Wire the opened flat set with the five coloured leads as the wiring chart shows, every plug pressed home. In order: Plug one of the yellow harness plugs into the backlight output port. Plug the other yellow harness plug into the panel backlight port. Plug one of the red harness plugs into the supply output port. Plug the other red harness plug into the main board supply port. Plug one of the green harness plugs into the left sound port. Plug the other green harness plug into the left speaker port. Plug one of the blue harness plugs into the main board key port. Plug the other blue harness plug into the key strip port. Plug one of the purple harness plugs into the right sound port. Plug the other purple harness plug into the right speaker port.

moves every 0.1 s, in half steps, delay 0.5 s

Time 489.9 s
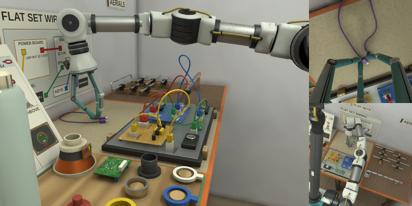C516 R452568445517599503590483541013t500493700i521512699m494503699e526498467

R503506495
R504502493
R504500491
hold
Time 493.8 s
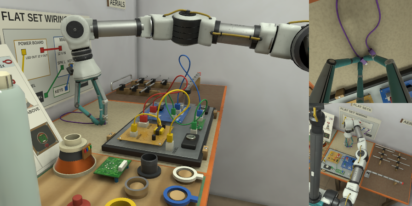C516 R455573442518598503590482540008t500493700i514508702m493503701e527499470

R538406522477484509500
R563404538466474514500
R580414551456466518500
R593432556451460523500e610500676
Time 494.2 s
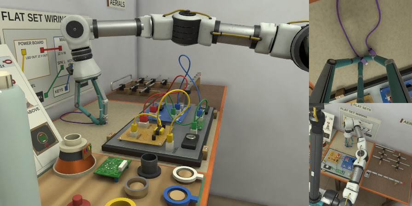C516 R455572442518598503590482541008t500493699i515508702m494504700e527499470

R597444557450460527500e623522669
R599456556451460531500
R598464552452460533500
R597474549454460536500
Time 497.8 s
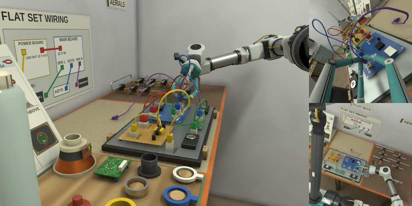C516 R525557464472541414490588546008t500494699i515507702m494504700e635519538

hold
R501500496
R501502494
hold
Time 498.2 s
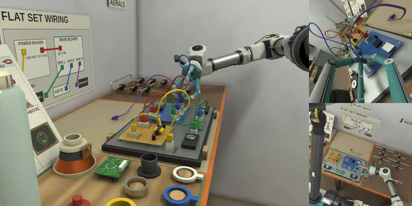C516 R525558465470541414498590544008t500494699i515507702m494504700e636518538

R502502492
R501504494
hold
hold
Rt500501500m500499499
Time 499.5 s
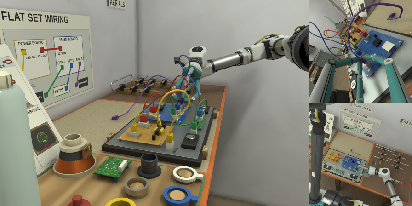C516 R525559464470541414498590544008t500492701i515505702m493502700e636518538

Rt500498501
Rt500503501m510503497
hold
hold
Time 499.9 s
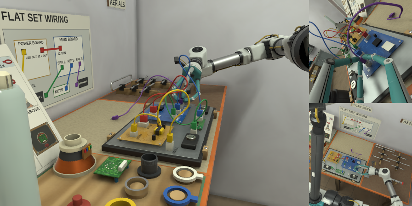C516 R525559464470541414498590544010t500489699i515504702m494502700e636518538

hold
hold
R500500498502500499500
R500502500504500499500
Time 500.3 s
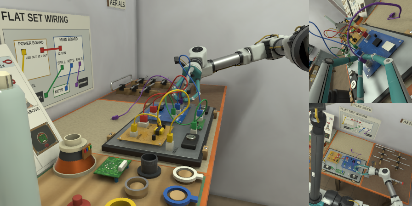C516 R525559464470541414498590544012t500485701i515505702m494503700e636518538

R502502500507500498500
R502502500509500498500
R502500500509502498500
R501500502509500498500
hold
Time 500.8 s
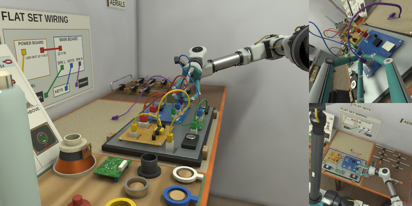C516 R525559464470541414498590544012t500486701i515505702m494503700e636518538

R502500500
hold
hold
R502500499500506498500
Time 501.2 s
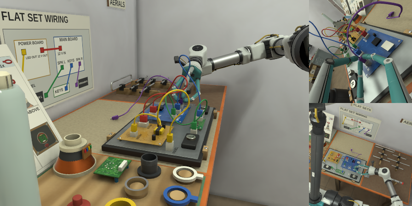C516 R525559464470545416499588547011t500486701i516504702m495502699e636518538

R505500497500512498500
R507500498500518498500
R507500498500520500500
R506500500500518500500
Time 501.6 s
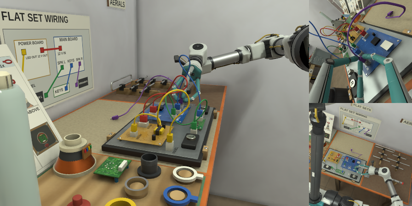C516 R525560465470547417500587549011t500486701i516503702m495502699e636518538

R506500501500516500500
hold
hold
hold
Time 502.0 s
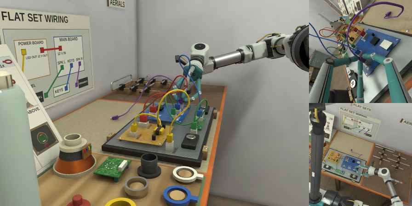C516 R526560465467547418502587549011t500486701i516503702m495502699e638517537

hold
hold
hold
hold
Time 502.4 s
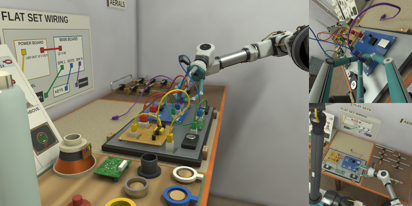C516 R526560465460547421506587549011t500487701i516503702m495502699e643514536

R501498496504500499500
R501498496507498498500
R501498496507498498500
R500498498
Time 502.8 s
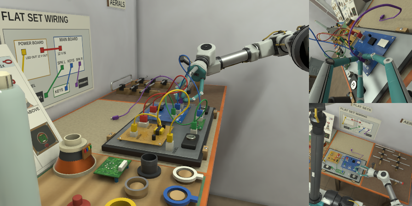C516 R526560465459547422507587548011t500487701i516503702m495502699e644514536

hold
R500500498502500499500
hold
hold
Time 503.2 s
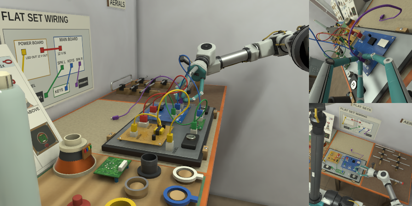C516 R526560465459548422507587550011t500487701i516503702m495502699e643514536

hold
Rt500507499m499501501
Rt500511497m498502501
Rt500515496m499503502
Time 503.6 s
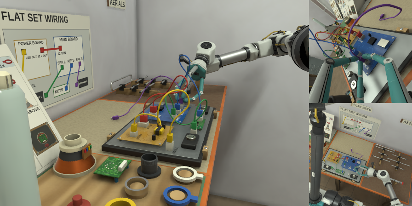C516 R526560465460550423507586551011t500486701i516503702m495502699e643514536

R502500499t500517494m501504501
Rt500518493m504503499
Rt500518493m506501498
hold
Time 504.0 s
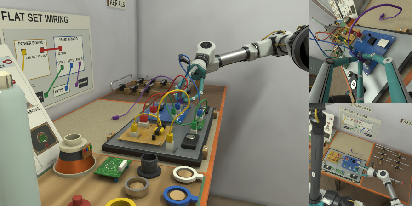C516 R526560465460550423508585551011t500487701i516503702m494502699e643514536

hold
hold
R500506498
R500508498
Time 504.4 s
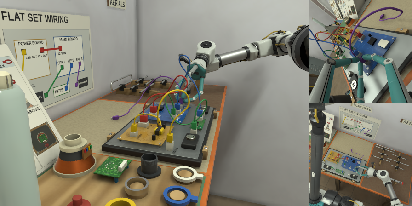C516 R526559465460550423507585551009t500492699i515505702m492506701e643514536

R500510500
R500510500
hold
R500510498t500496502m502493498
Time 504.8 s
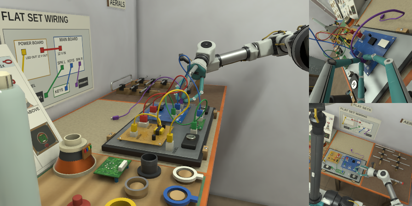C516 R526559465460550423507585551008t500494699i515506702m493507701e643514536

Rt500494503m504490497
Rt500495502m505489496
Rt500502499m507494496
Rt500508497m509500497
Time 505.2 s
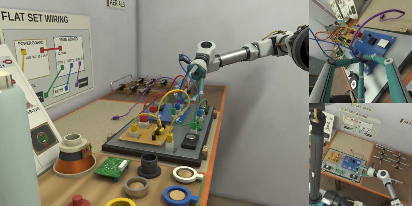C516 R526559465460550423507586551009t500494699i515506702m493507701e643514536

Rt500514494m509507498
hold
R502502499t500505499m501505501
Rt500506500m501505502
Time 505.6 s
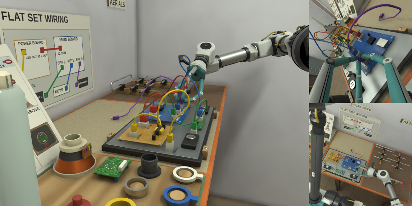C516 R526561465460550423507585551012t500485702i515501702m493497699e643514536

Rt500508500m501507503
Rt500511499m503506502
Rt500514497m506502500
Rt500516495m507498497
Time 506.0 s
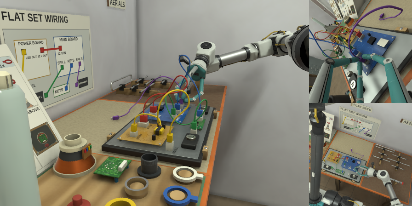C516 R526560465460550423507585551008t500490699i515503702m494502698e643514536

hold
R500506500
R500508502
R500512502
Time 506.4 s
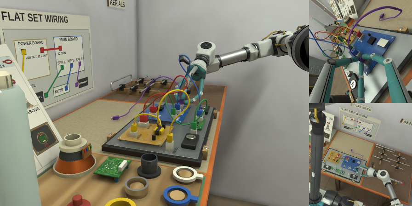C516 R526560465460550423507585551011t500489702i515503702m493507702e643514536

R500514502
R500516502
Rt500503497m503493497
Rt500502496m504490495
Rt500503496m505490495
Rt500510495m507493495
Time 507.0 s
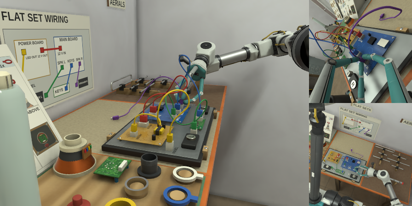C516 R526560465460549423507586551011t500490701i515503702m493507701e643514536

Rt500515496m508499497
Rt500514497m509504499
hold
hold
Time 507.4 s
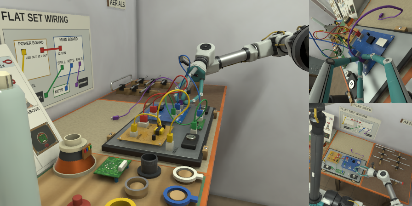C516 R526562466460550423507586551011t500486700i515501702m493501699e642515536

R502502500t500504500m501504501
R500500498t500507500m502507502
R500496498t500511499m503509502
R501494496t500513498m505509501
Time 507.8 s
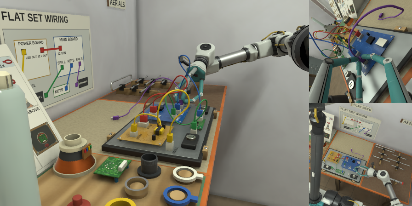C516 R525561465460550423507585551009t500488699i515502702m494500698e642515536

Rt500515496m508506499
Rt500515495m509502498
hold
hold
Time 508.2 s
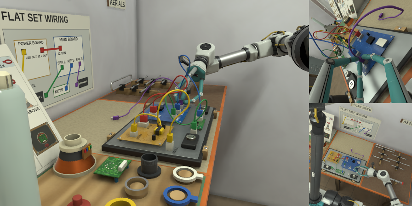C516 R525561466460550423507585551011t500488701i514502702m492504700e642515536

Rt500491499m503491496
Rt500493497m503488495
Rt500493497m504487494
Rt500489499m506492495
Rt500491502m508499498
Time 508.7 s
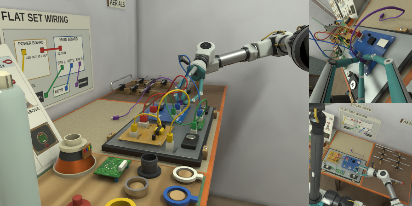C516 R525560465460550423508585551010t500492701i515506703m493508701e642514537

Rt500495503m509508501
hold
Rm501510503
Rt500501501m501514503
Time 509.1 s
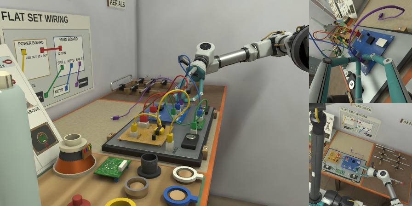C516 R525561466460550423508585552012t500485697i514503702m493496697e642515537

Rm502517502
Rm505512500
Rm508503497
Rm510494495
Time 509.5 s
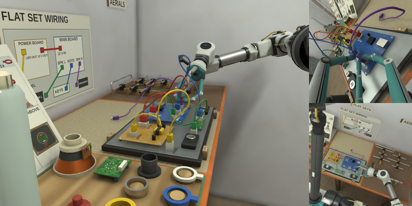C516 R526561465460550423508585552016t500478700i515504702m494498699e642514536

hold
hold
R500492498
R500488498
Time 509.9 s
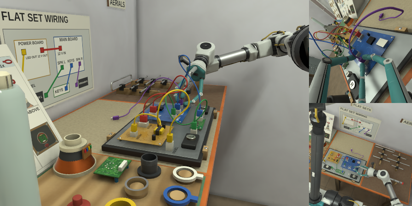C516 R525561465460550423508585552021t500479701i514504702m492512702e642514536

R500484498
R500482498
hold
hold
hold
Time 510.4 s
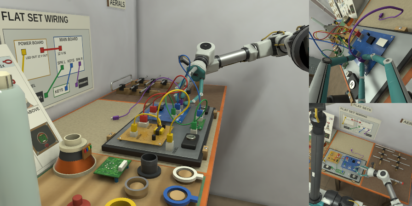C516 R526561465460550423508585552020t500478701i514503702m492510701e642514536

hold
Ri509505500m497502500
Ri512507500m495503500
Ri512507500m494503500
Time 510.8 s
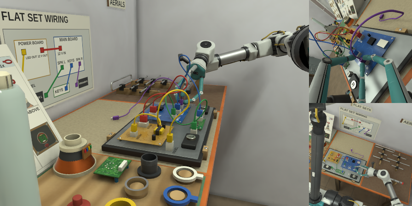C516 R525559466461550423508585552020t500479701i513506702m492511700e642514536

Rt500500499i505503499m497500500
Rt500501499i499500499m499496500
Rt500501499i498500498m500495499
Rm500496499
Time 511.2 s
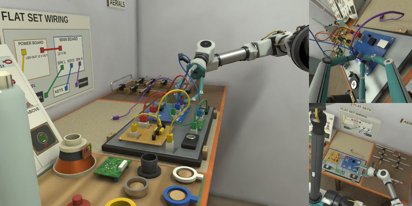C516 R525559465460550423508585552021t500479701i514507702m492512700e642514536

hold
Rm500499500
Rm500499500
hold
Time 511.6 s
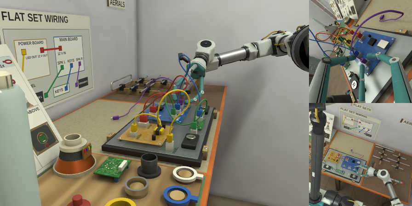C516 R525559465460550423508585552032t500479700i525513701m487513700e642514536

hold
R508484510
R516468525501500502500
R526438546510496509500
R527410556521488516500
R506388549537478526500
R478382530549466535500
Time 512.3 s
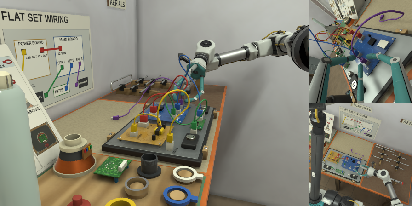C516 R525559465460550423508585552029t500480700i523513700m487508699e642514536

R440396508558458539500
R414418491562454540500e345520527
R396440480564452539500
R391456475564448539500
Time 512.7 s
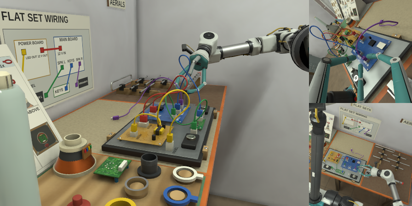C516 R529549473460553425502582557029t500480700i523513700m487508699e647511535

R390470468563446536500
R391482464562442532500
R397496460561440530500
R400506454562438526500e350472464
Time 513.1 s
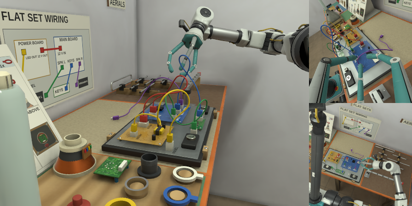C516 R520535475463566435472559576029t500480700i523513700m487508699e634513538

R403518451560436523500
R405526449559434521500
R408534446558432517500
R409542444556430514500
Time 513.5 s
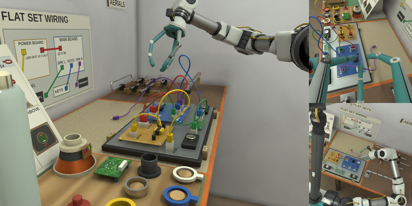C516 R503532472467579449440524576029t500480700i523513700m487508699e606513539

R413552443555428510500
R421568443554428505500
R441590446553426503500
R464610454549428500500
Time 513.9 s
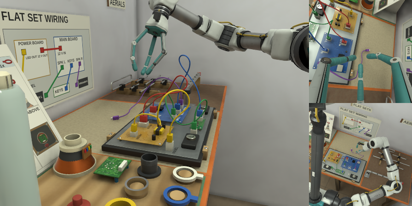C516 R488536466472589465415494553029t500480700i523513700m487508699e581508532

R484620465542438498500
R496614476532452498500
R501582486
R502546492509486498500
